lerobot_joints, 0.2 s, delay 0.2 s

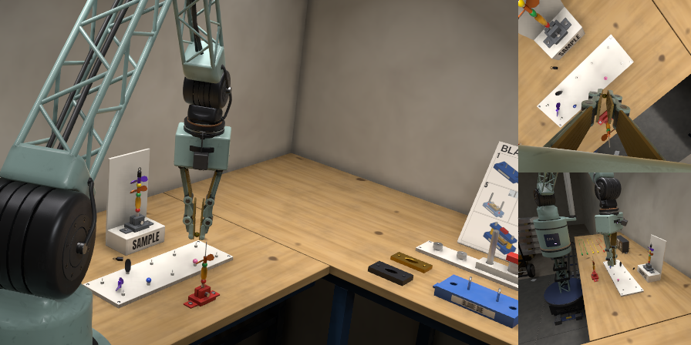R joints -27 49 99 0 29 -13, 758 371 126, 3 2 -100, 64 -77 0, 10. Torso joints 241. Base. Camera -582 -853 940, 74 58 -34, 64 -76 9
{"j1.pos": -26.9, "j2.pos": 49.1, "j3.pos": 99.4, "j4.pos": 0.4, "j5.pos": 29.3, "j6.pos": -13.4, "grip.pos": 6, "t1.pos": 241.3, "forward.pos": 0.0, "left.pos": 0.0, "turn_left.pos": 0.0}

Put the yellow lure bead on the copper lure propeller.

{"j1.pos": -23.8, "j2.pos": 41.3, "j3.pos": 108.8, "j4.pos": 0.2, "j5.pos": 29.5, "j6.pos": -16.2, "grip.pos": 0, "t1.pos": 241.1, "forward.pos": 0.0, "left.pos": -0.1, "turn_left.pos": 0.0}
